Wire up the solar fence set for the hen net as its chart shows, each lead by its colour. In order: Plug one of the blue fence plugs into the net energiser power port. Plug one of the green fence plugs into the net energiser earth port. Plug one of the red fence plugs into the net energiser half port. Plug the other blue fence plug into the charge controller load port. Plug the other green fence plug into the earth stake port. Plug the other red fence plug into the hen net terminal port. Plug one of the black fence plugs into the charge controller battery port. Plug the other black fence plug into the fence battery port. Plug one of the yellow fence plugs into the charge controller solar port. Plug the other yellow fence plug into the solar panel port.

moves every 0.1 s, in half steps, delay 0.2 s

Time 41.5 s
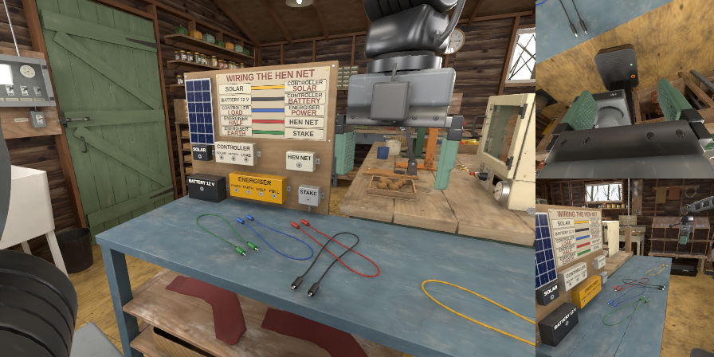C517 R538523325499600500582501443094e467459281

hold
B495500500
B482500500
B469500500
B463500500
B469500500
B483500500
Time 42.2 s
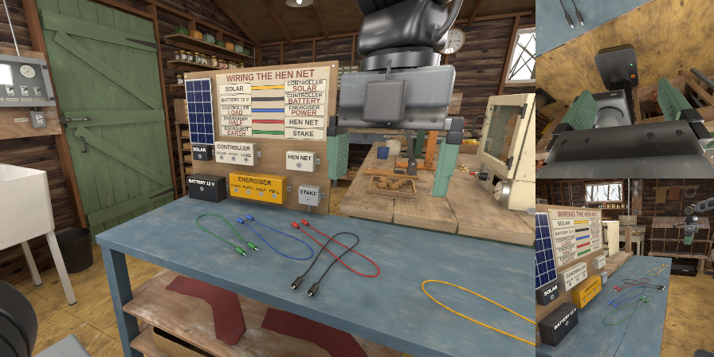C517 R532522316500600500582501443094e461459272

B495500503
B501500510
B501500519
B500500528
B500500536
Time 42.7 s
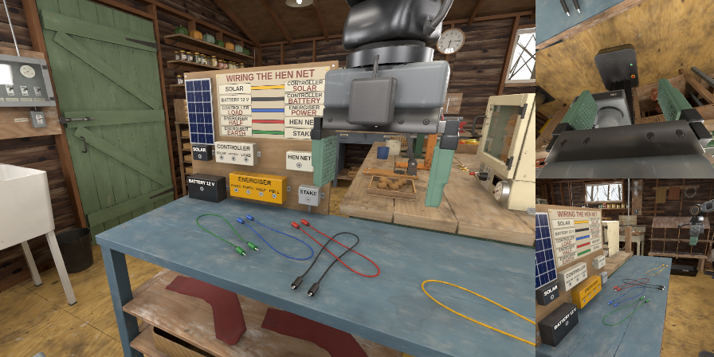C517 R528523315499600500584501445094e459459269

B500500543
R498500502 B500500550
B500500556
B500500562
B500500568
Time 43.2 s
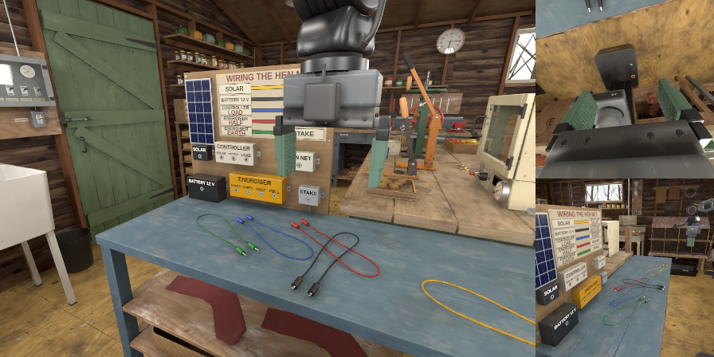C517 R517523328499600500591501459094e455459271

B500500573
B500500577
B500500581
B500500584
B500500587
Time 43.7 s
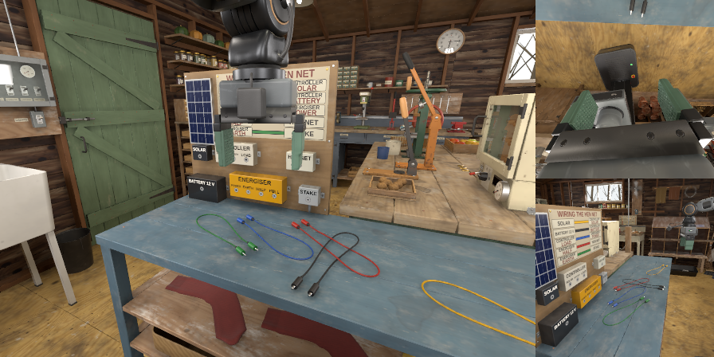C517 R494523345499600500599501485094e450459274

B500500587
B500500588
R498500500 B500500587
B500500587
B500500585
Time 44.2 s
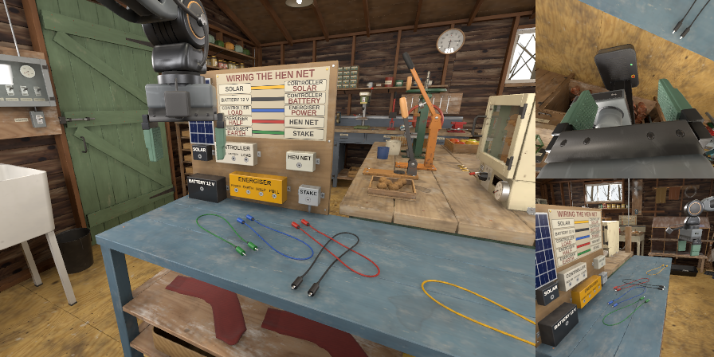C517 R462523356499600500599501516094e442459275

B500500582
B500500579
B500500575
B500500570
B500500564
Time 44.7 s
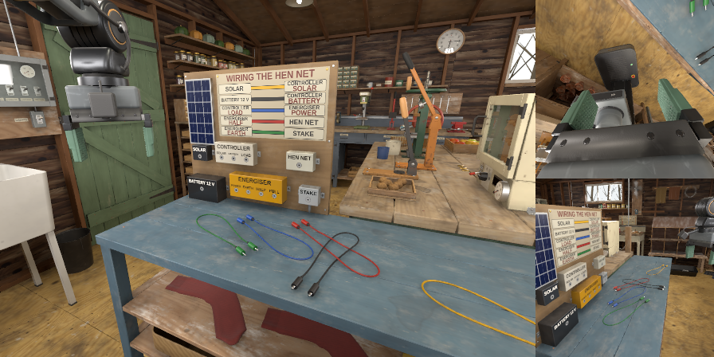C517 R431523358500600500590501544094e435459274

R502500502 B500500557
B500500551
B500500544
B500500537
B500500529
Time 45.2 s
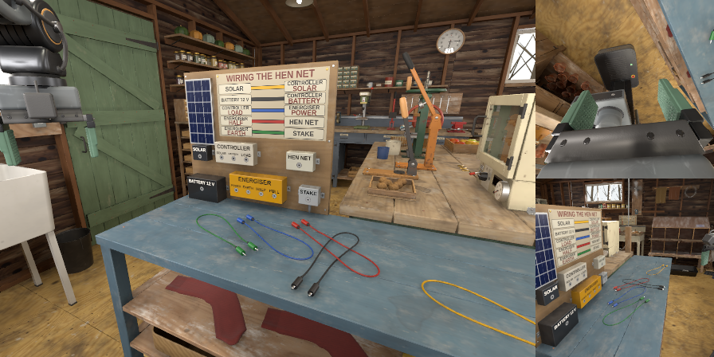C517 R410523354500600499579501561094e431459273

R502500500 B500500521
B500500513
B501500505
B510500501
B524500499
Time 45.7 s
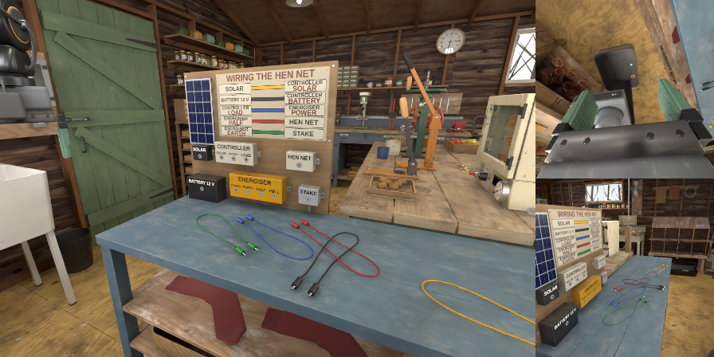C517 R403523351500600500575501566094e429459272

B539500499
B551500500
B558500500
B559500500
B555500500
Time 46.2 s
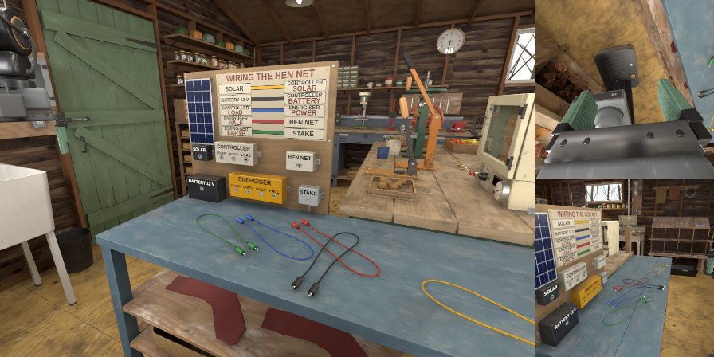C517 R390523366500600500575501566094e416459287

B545500500
B532500500
B516500500
R504498498 B505500497
B501500490
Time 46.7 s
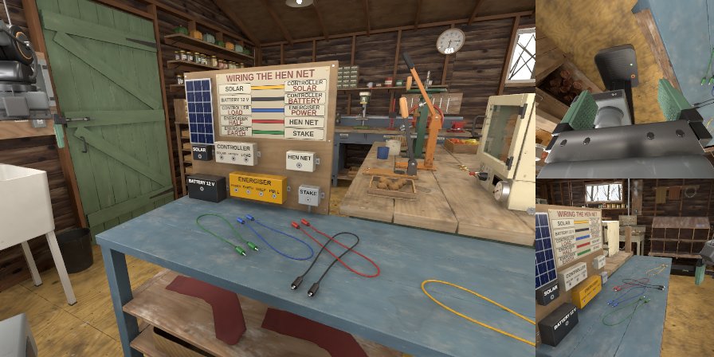C517 R376523382500600499575501566094e402459303

B504500480
B507500470
R500500502 B509500461
B510499453
B512499445
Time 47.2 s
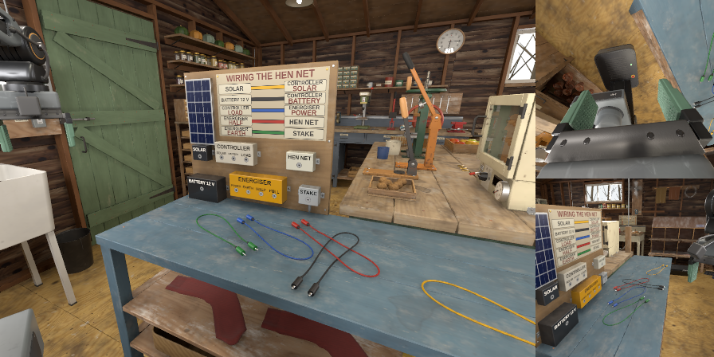C517 R382523387500600500580501560094e402459305

B514499439
B516499434
R502500500 B518499428
B519499423
B519498419
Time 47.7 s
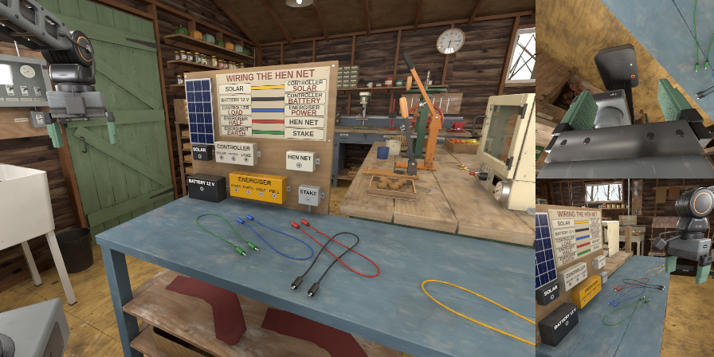C517 R403523397500600500591501541094e404459314

B519498416
B520498415
B521498415
B521498415
B520498416
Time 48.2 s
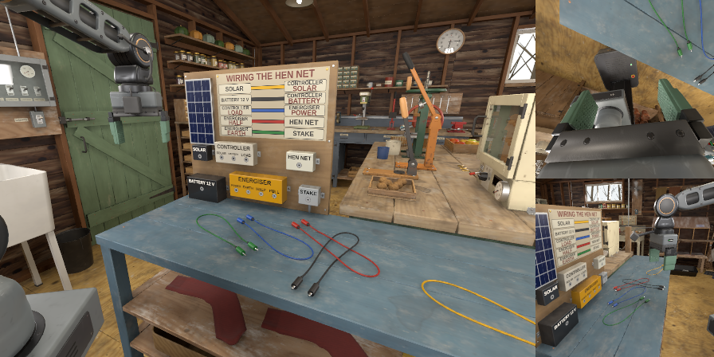C517 R432523404499600500599501512094e408459325

B519498419
B518498422
B517498427
B516498431
B515499437
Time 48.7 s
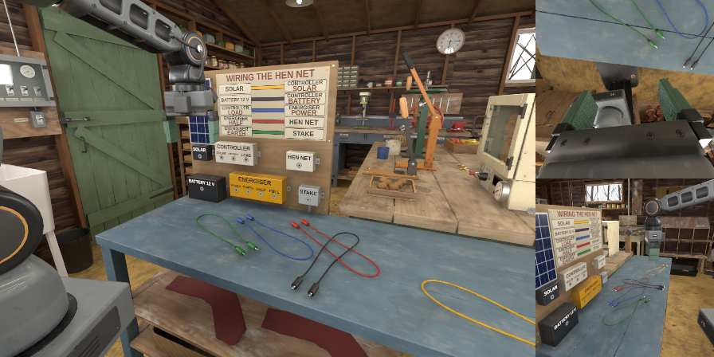C517 R462523403499600500598501483094e415459333

B514499444
R500500500 B512499451
B510499457
B507499466
R498500500 B505499476
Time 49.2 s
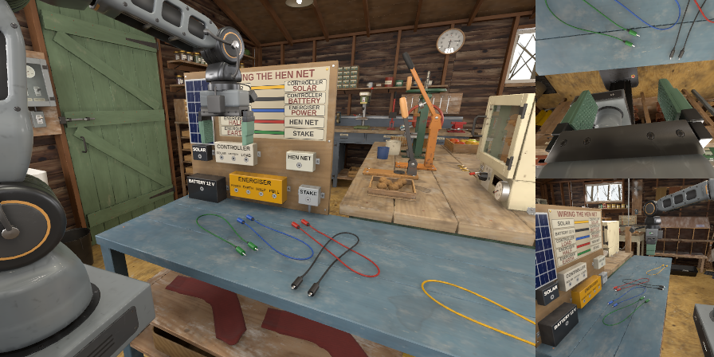C517 R481523397499600500593501464094e422459338

B503499484
hold
hold
hold
hold
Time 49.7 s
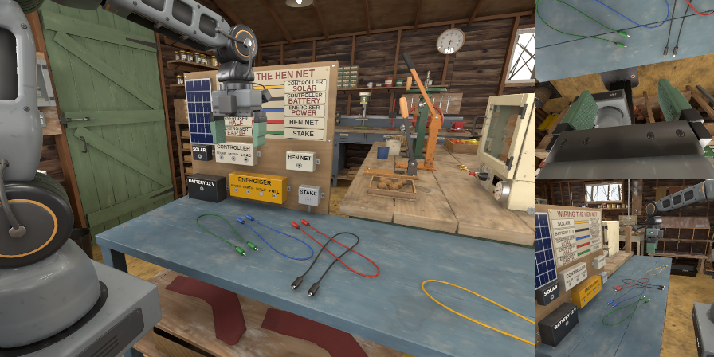C517 R485523395499600500591501459094e423459338

R500500502
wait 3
R502512514502492500460 B500500500
R502526530506482497460
R502544550510470497460
R502556562514460496500
